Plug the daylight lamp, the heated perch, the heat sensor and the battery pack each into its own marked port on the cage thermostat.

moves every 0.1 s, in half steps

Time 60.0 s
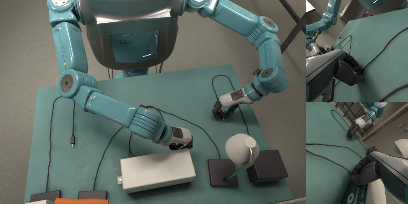C559 R525676307502599487599500513007t518535625i522556627m504557625e444644347 L573685345501599486600500508022t515471625i521435625m504434625e612648419

Lt500502500
Rt501515495i499489496m500495498 Lt500493500i500505500m500505500
Rt501500500i500499500m500499500 L500500502
Rt500499500i500501500m500501500 Li500505500m500505500
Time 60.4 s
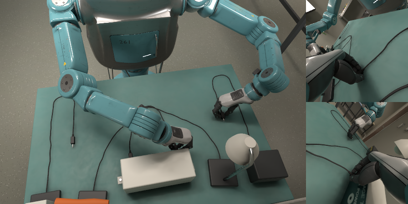C559 R525676308502599487599500513009t518533625i522557627m504558626e444644347 L573685346501599486600500508016t515468625i521437625m504437625e612648419

Rt500499500i500502500m500502500 Lt500494500i500505500m500505500
Rt500499500i500502500m500502500 Lt500494500i500505500m500505500
Rt500498500i500503500m500503500 Lt500499500m500503500
Rt499493499i500509499m500508500 Lt500492497i500504498m500502498
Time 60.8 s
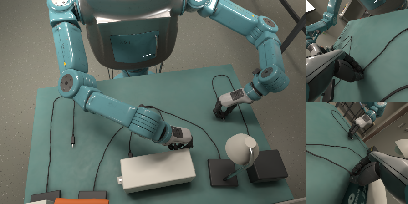C559 R525677308502599487599500513014t517531626i522559627m504560626e444644347 L573685346501599486600500508010t515465626i521440626m504440626e612648419

Rt499489499i500513499m500512500 Lt501485494i500508496m500504497
Rt499491499i500512499 Lt502479492i500511495m500505497
Rt499495499i500507499m500506499 Lt502481493
Rt499499500 Li499512496m500506497
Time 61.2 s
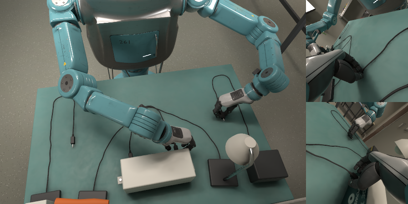C559 R525677308502599487599500513036t516521624i522572625m504572625e444644347 L573685346501599486600500508008t515463624i522441625m504440625e612648419

hold
R500494502i499500500 L498492500
R499480506 L497478497500498498500
R487462511 L483458492
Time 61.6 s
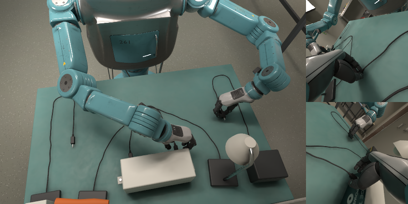C559 R525675308502599487599500513037t515521625i521573625m504573625e443644346 L573683346502599486600499509008t515463624i521441625m504440625e612647418

R471446520 L465438483501498496500
R444454520 L441440472501496496500
R414478515500498500500 L417460460501496494500e471496430
R395500510 L402482454501496494500
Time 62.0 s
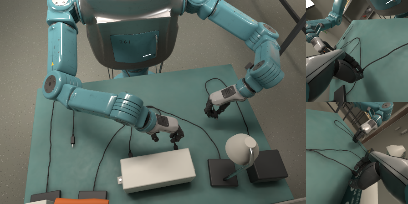C559 R511666312502599486599500514036t515521625i521573625m504573625e432644344 L559672339506599487599495511007t515463624i521441625m504440625e608646407

R387506508502498500500 L397492451501496494500
R387506508 L395496450501496496500
R389506509502496500500 L395496450499496496500
R389506509 L397496451499496494500
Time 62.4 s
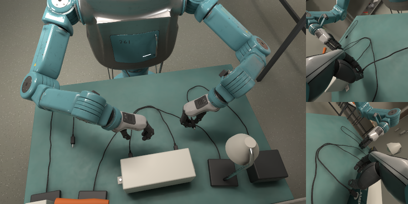C559 R488667314503599487599499516036t515521625i521573625m504573625e411650347 L537671328510599488599491514007t515463624i521441625m504440625e596647390

R387506508e405506527 L397496451499496494500
R387506508501498502500 L397498449501496494500
R389506509 L399500449501496496500
R391506507500498500500 L415508451499496496500
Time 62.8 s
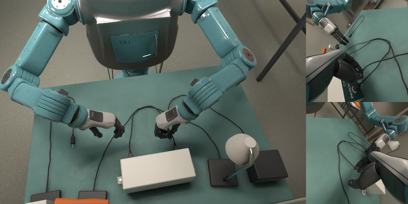C559 R464668316502599487599500516036t515521625i521573625m504573625e392651353 L516671318515598490598487517007t515463624i521441625m504440625e579645375

R389506507500498500500 L444524452
R391506509 L473532459
R393508508502498500500 L493528470
R404512506502496500500 L500518484
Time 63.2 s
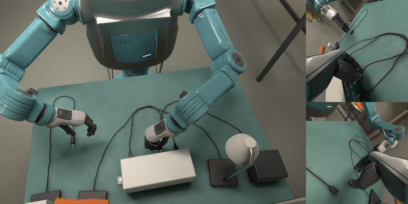C559 R442670318503599487598499518036t515521625i521573625m504573625e376650364 L511676310516598489597486518007t515463624i521441625m504440625e569645370

R422520506
R448526504
R473526502500500502500 L502500500
R492520500
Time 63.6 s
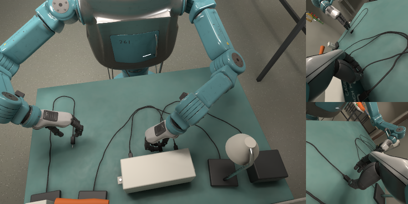C559 R432674318503599487598500519036t515521625i521573625m504573625e369650371 L511677310516598489597486518007t515463624i521441625m504440625e569645370

hold
R500502500
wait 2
L503500497500502500500
L504500493502504500500
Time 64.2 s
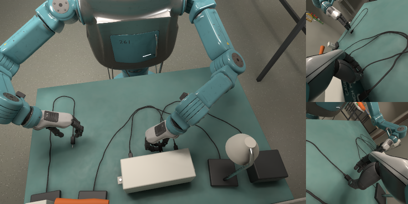C559 R432676318502599487598500519036t515521625i521573625m504573625e369650371 L511677310516598489597486518007t515463624i521441625m504440625e569645370

L502500490
L500500490
L502500492
L502500492
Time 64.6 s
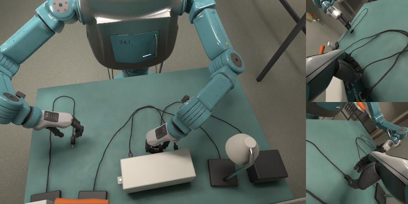C559 R432676318502599487598500519036t515521625i521573625m504573625e369650371 L511677308515598490598486516007t515463624i521441625m504441625e567644369

L502500492
hold
L501500494
L501500496499500498500
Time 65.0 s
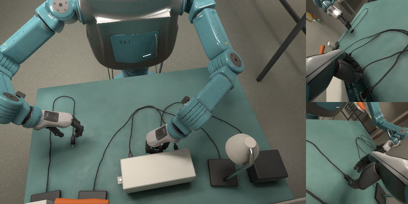C559 R432675319502599487598500519036t515521625i521573625m504573625e369650371 L511677307515598490598486516007t516463624i521441625m504441625e566644369

L503500497t500482493m501505498
hold
R500500500
Lt501478491i499516494m500507498
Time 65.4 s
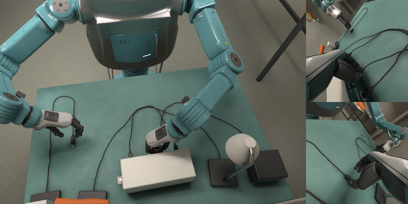C559 R432675319502599487598500519036t515521625i521573625m504573625e369650371 L511677307516598489598486516007t516463624i521441625m505440625e566644369

L503502495t501475489i499517493m500508497
L504502493
L507502489i498517493
L508502485
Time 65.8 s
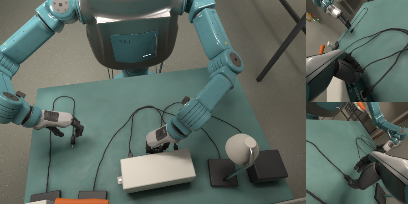C559 R432675319502599487598500519036t515521625i521573625m504573625e369650371 L512677307516598490598486515007t516463624i522441625m505440625e566644369

L508502483
L510502482
L510502482
L510502482
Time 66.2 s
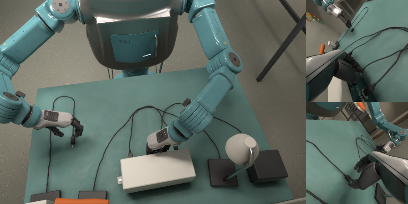C559 R432675319502599487598500519036t515521625i521573625m504573625e369650371 L512677305516598490598486515007t517462624i522440625m505440625e565643368

L510502484
L512504484498498500500
hold
hold
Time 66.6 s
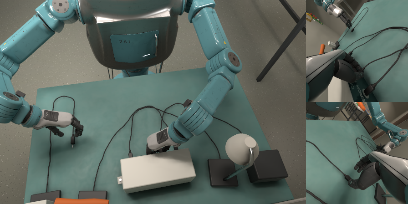C559 R432675319502599487598500519036t515521625i521573625m504573625e369650371 L512677305515598490598486514007t518462624i522440625m505440625e564643368

R501508496t500505499i500497500m500497500 L509502490
R501516496i500496500m500496500 L505502495
R501526496t500505500i500496500m500496500 L502502499
R501534496t500499500i501500500m500501500 L502502500
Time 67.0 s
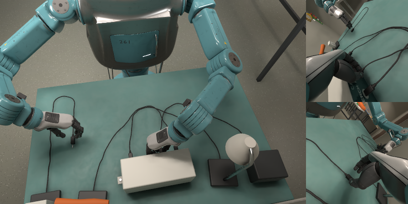C559 R432678318502599487598500519028t516526624i521569625m504569625e369651372 L512677305516598489598486515007t518462624i521440625m505440625e565643368

R501536496t500504500i500498500m500499500 L500502502t501476489i499517493m500509496
R503532497t500501500m500498500 L500500502
R502522499t500504500m501499500
R500514500t500510497i500493498m501496499
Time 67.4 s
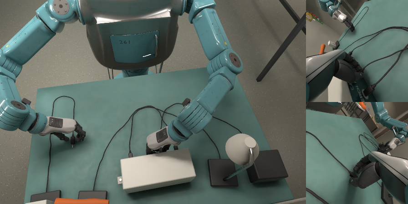C559 R432685318502599487598500519025t516528624i521567625m504568625e369653372 L512677305516598489598486516007t517462624i522440625m504440625e565643369

Rt500501500i500499500m500499500
Rt500496501
Ri501503502
Ri501504502
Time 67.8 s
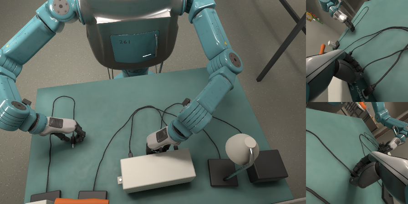C559 R432685318502599487598500519023t515528624i521564625m504567625e369653373 L512677305516598489598486516007t517462624i522440625m504440625e565643369

hold
R500504500500500500500t500506500i500497500m500496500 Lt501487495i499509497m500505498
R501504502i500495500 Lt501500500i500501500m500501500
Ri500495500m500496501 Lt500501500i500499500m500499500
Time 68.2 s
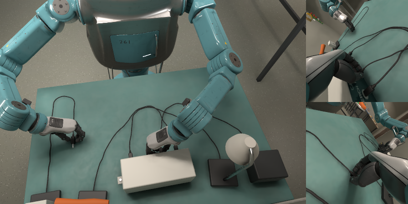C559 R432685318503599487598500519018t516531625i521563626m504564625e369653373 L512677305516598489598486516008t517463624i522440626m504439625e565643369

Rt500505500i500494500m500496501 Lt500501500i500498500m500498500
Rt500505500i500494500m500495500 Lt500501500i500498500m500498500
Ri500493500m500494500 Lt500502500i500498500m500497500
Rt500500499i500498499m500494499 Lt499510500i500492500m500492500
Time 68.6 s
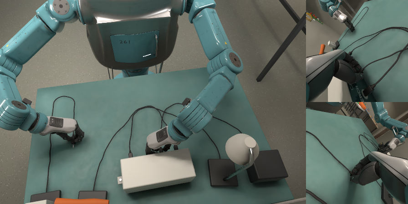C559 R433685318503599486598500519010t515534625i521559627m504559626e369653373 L512677305516598489598486516014t517466624i522437626m504436626e565643369

Rt500508497i500494497m500498498 Lt499515500i500488500m500487500
Rt501516495i499490496m500497498 Lt499513500i499490500m500491500
Rt502522492i499487495m501496497 L500500500t499508500
R498504500t502520493
